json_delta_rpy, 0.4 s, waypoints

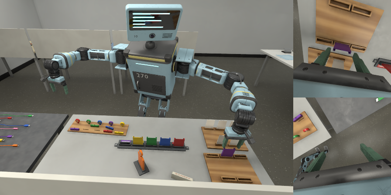R 407 -603 197, 0 0 -100, 1 -100 0, 110. L 441 604 115, 0 0 -100, 29 -96 1, 70. Base. Camera 1147 351 816, -79 -28 -55, -34 94 1

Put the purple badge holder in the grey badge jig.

{"right": {"position": {"x": 0.0, "y": -0.1, "z": 0.0}}, "left": {"position": {"x": 0.1, "y": -1.0, "z": -34.3}, "rotation": {"roll": 0.5, "pitch": 0.8, "yaw": 0.0}}, "base": {"forward": -0.1, "left": 0.0, "turn_left": 0.0}}
